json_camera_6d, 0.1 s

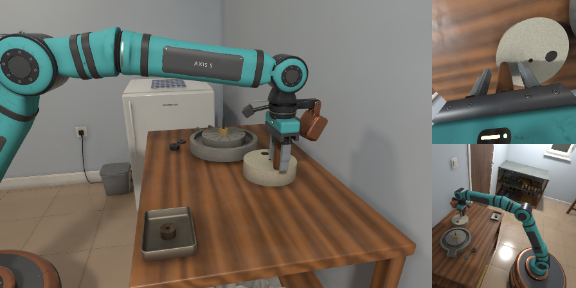R 163 42 750, 1 93 37, -18 -36 92, 59. Camera 1185, -1 -93 -37
{"arm": {"position": [0.163, 0.042, 0.750], "rotation": [-0.984, 0.075, -0.162, -0.178, -0.360, 0.916], "gripper": 0.059}}

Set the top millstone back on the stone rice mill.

{"arm": {"position": [0.163, 0.041, 0.751], "rotation": [-0.984, 0.075, -0.162, -0.178, -0.360, 0.916], "gripper": 0.019}}
